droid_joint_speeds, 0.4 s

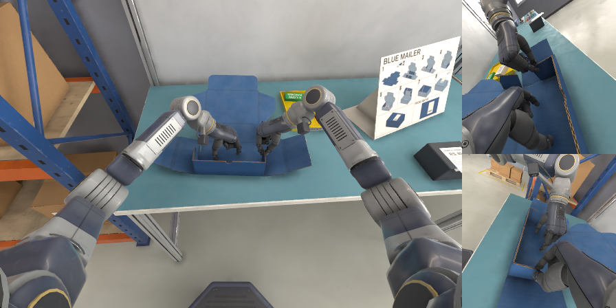R joints 28 58 -55 60 81 -85 -50, 547 -112 961, -21 6 -98, 30 95 0, 0, tips 14 42 123, 17 52 125, 7 45 63, -10 43 56, -22 41 51. L joints 15 56 -58 57 74 -72 -46, 563 15 927, -9 -1 -100, -28 96 2, 45, tips 16 -6 125, 15 -87 127, 6 -44 74, -10 -40 66, -21 -39 60. Torso joints 653. Base. Head 0 52. Camera 109 0 1508, 62 0 -79, 0 -100 0

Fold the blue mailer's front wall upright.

[0.00, 0.00, 0.00, 0.01, 0.00, 0.00, 0.00, 1.00, 0.000, 0.000, 0.000, 0.000, 0.000, 0.000, 0.000, 0.000, 0.000, 0.000, 0.000, 0.000, 0.000, 0.000, 0.000, 0.11, 0.08, 0.03, 0.45, -0.18, -0.14, 0.63, 0.73, -0.002, -0.021, 0.000, 0.000, 0.031, -0.003, 0.000, 0.000, 0.000, 0.000, 0.000, 0.000, 0.000, 0.000, 0.000, 0.001, 0.000, 0.000, 0.000, 0.00, 0.00]
